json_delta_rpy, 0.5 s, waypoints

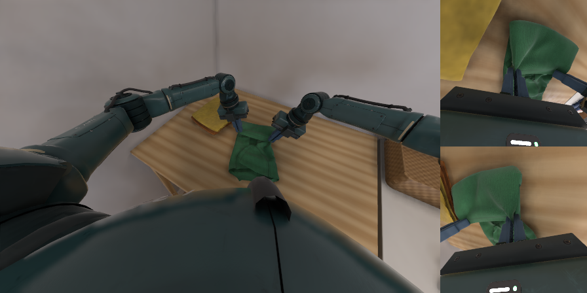R 541 -95 809, 3 35 -94, -9 -93 -35, 4. L 556 49 816, -3 -35 -94, -7 -93 35, 5. Base. Head 14 53. Camera 101 18 1276, 59 15 -79, 25 -97 0

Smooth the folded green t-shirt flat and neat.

{"right": {"position": {"x": -3.2, "y": -6.3, "z": -10.0}, "rotation": {"roll": 3.9, "pitch": -0.3, "yaw": 0.1}, "grip": 0.33}, "left": {"position": {"x": -2.1, "y": 1.8, "z": -5.6}, "rotation": {"roll": -3.9, "pitch": 0.2, "yaw": 0.0}, "grip": 0.06}, "base": {"forward": 0.1, "left": 0.1, "turn_left": 0.0}}
